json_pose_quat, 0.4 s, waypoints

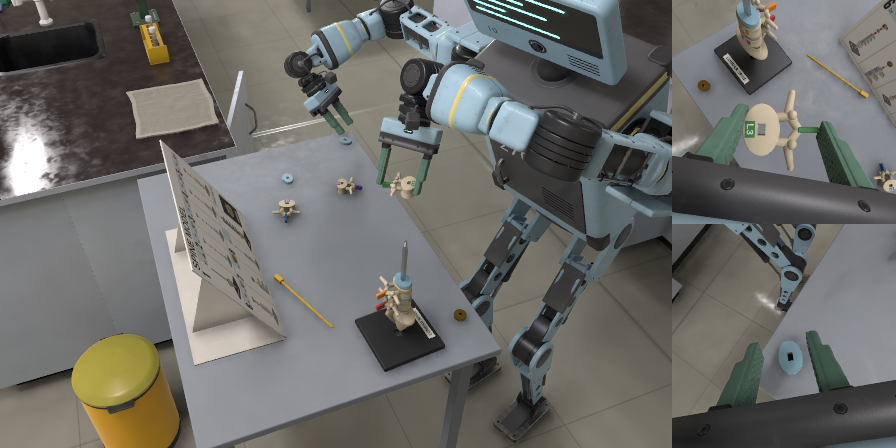R 225 -540 56, -28 60 -75, 90 43 0, 43. L 456 -62 263, 45 22 -87, 45 -89 1, 67. Base. Camera 1137 655 1057, -44 -60 -67, -80 61 -2
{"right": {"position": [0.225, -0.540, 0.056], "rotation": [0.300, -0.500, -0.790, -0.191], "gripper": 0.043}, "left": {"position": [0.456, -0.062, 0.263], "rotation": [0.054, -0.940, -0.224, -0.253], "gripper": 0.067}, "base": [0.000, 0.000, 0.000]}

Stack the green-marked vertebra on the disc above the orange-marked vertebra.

{"left": {"position": [0.505, -0.016, 0.305], "rotation": [0.100, -0.885, -0.389, -0.237], "gripper": 0.058}}
